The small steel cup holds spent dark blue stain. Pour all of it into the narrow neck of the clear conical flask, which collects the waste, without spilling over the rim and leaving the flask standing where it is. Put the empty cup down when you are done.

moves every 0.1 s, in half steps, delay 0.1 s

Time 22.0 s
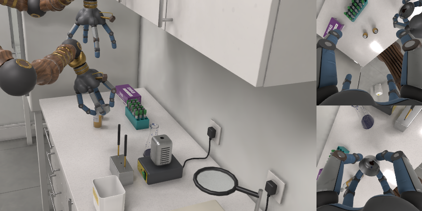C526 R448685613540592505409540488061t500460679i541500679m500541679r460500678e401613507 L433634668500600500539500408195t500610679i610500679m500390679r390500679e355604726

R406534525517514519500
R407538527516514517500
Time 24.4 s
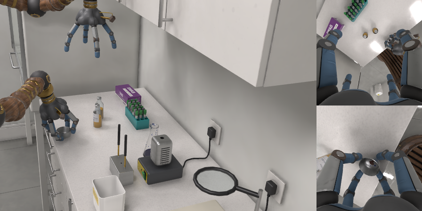C526 R407722625526594520404523518067t500457679i543500679m500543679r457500679e375644509 L433634668500600500539500408195t500610679i610500679m500390679r390500679e355604726

hold
hold
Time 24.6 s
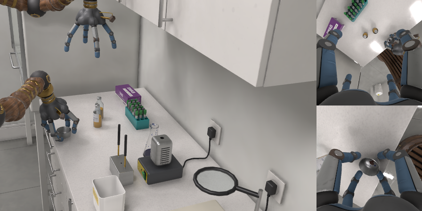C526 R407722625526594520404523518078t500451679i548500679m500548679r451500679e375644509 L433634668500600500539500408195t500610679i610500679m500390679r390500679e355604726

hold
Ri502500500
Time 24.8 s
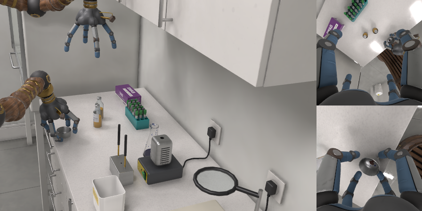C526 R407722625526594520404523518082t500449679i550500679m500551679r449500679e375644509 L433634668500600500539500408195t500610679i610500679m500390679r390500679e355604726

Ri502500500
R496498502i502500500
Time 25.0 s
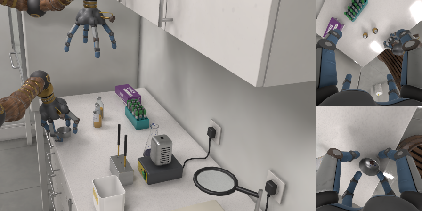C526 R407722625526594520404523518082t500449679i551500679m500551679r449500679e375644509 L433634668500600500539500408195t500610679i610500679m500390679r390500679e355604726

R496494500
R492478497
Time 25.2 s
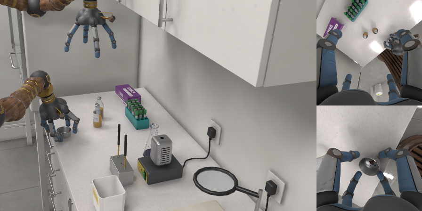C526 R407722625526594520404523518082t500449679i552500679m500551679r448500679e375644509 L433634668500600500539500408195t500610679i610500679m500390679r390500679e355604726

R489460494
R485436491e507488490
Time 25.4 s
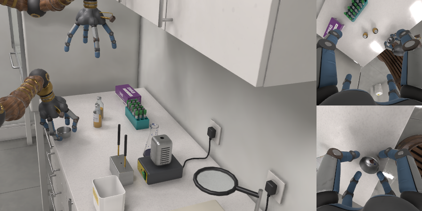C526 R406717624526594520404523518082t500449679i552500679m500551679r448500679e376643507 L433634668500600500539500408195t500610679i610500679m500390679r390500679e355604726

R482414490i499500500e508486490
R483404492e516482493
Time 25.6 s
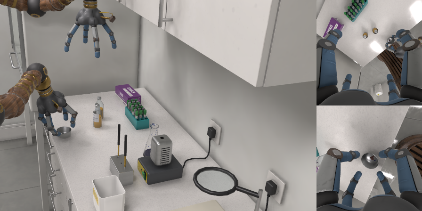C526 R405708623527594520404523518082t500449679i552500679m500551679r448500679e376641505 L433634668500600500539500408195t500610679i610500679m500390679r390500679e355604726

R486406493e522482499
R489418496
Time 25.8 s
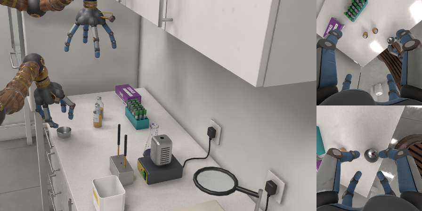C526 R403697622527594520404523518082t500449679i551500679m500551679r448500679e378639504 L433634668500600500539500408195t500610679i610500679m500390679r390500679e355604726

R493432499
R496450502
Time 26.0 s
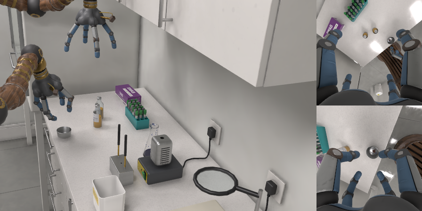C526 R403690622527594520404523518082t500449679i551500679m500551679r448500679e380637505 L433634668500600500539500408195t500610679i610500679m500390679r390500679e355604726

R496466502
R496482502
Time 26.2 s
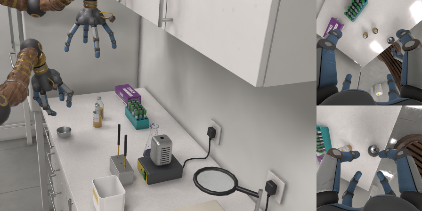C526 R403686622527594520404523518082t500449679i551500679m500551679r448500679e382636505 L433634669500600500539500408195t500610679i610500679m500390679r390500679e355604726

hold
hold
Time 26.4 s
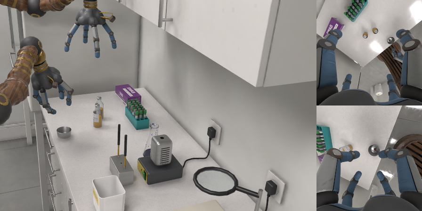C526 R403685622526594520404523518082t500449679i551500679m500551679r448500679e382636505 L433634668500600500539500408195t500610679i610500679m500390679r390500679e355604726

hold
hold
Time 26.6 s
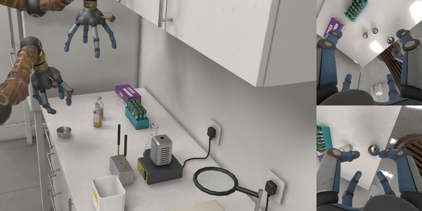C526 R403685622526594520404523518082t500449679i551500679m500551679r448500679e382636505 L433634668500600500539500408195t500610679i610500679m500390679r390500679e355604726

hold
hold
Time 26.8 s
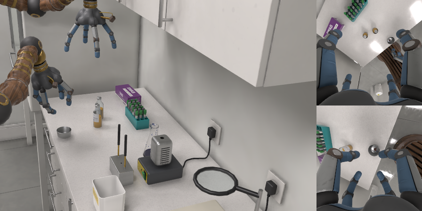C526 R403685622526594520404523518082t500449679i551500679m500551679r448500679e382636505 L433634668500600500539500408195t500610679i610500679m500390679r390500679e355604726

hold
hold
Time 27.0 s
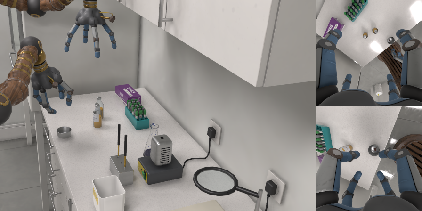C526 R403685622526594520404523518082t500449679i551500679m500551679r448500679e382636506 L433634668500600500539500408195t500610679i610500679m500390679r390500679e355604726

hold
hold
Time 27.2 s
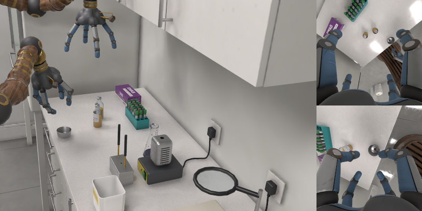C526 R403685622526594520404523518082t500449679i551500679m500551679r448500679e382636505 L433634668500600500539500408195t500610679i610500679m500390679r390500679e355604726

hold
hold
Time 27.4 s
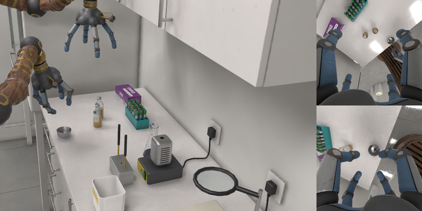C526 R403685622526594520404523518082t500449679i551500679m500551679r448500679e382636505 L433634668500600500539500408195t500610679i610500679m500390679r390500679e355604726

hold
hold
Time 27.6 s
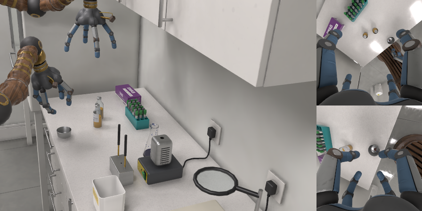C526 R403685622526594520404523518082t500449679i551500679m500551679r448500679e382636505 L433634668500600500539500408195t500610679i610500679m500390679r390500679e355604726

hold
hold
